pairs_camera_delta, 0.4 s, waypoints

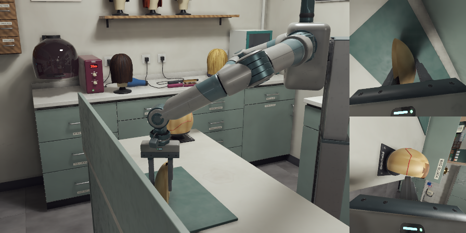R 57 -45 1870, -74 61 -29, -44 -76 -48, 0. L -47 246 1191, 1 96 28, -100 0 5, 49. Base. Camera 635, -1 -96 -28

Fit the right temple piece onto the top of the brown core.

R: position x=+0 y=+0 z=+0 | L: position x=-1 y=-142 z=-35 rotation rx=-0.1 ry=+0.4 rz=+0.4 grip=-11 | base forward=+0 left=+0 turn_left=+0.0
